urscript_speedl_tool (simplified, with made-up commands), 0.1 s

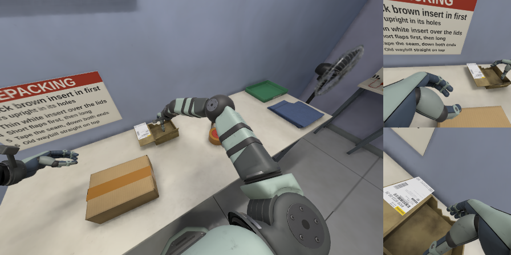R -190 559 559, -19 98 -7, -49 -3 87, 81, tips 13 -11 103, 18 88 105, 3 90 105, -10 90 102. L -416 404 231, 71 63 32, 61 -32 -72, 27, tips 13 -20 104, 20 -60 105, 5 -59 105, -8 -34 55. Base. Head -30 46. Camera 647, 0 72 69, 100 0 0

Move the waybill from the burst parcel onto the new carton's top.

right: speedl(in_tool([0.000, 0.000, 0.000, 0.00, 0.00, 0.00]), a=5)
right: rq_move(0)
right: set_thumb([0.000, 0.000, 0.000])
right: set_index([0.000, 0.000, 0.000])
right: set_middle([0.000, 0.000, 0.000])
right: set_ring([0.000, 0.000, 0.000])
left: speedl(in_tool([0.049, -0.044, 0.092, -0.12, 0.37, -0.60]), a=5)
left: rq_move(158)
left: set_thumb([0.005, -0.009, -0.002])
left: set_index([0.000, 0.000, 0.000])
left: set_middle([0.000, 0.000, 0.000])
left: set_ring([0.000, 0.000, 0.000])
set_base([0.000, 0.000, 0.00])
set_head([0.00, 0.00])
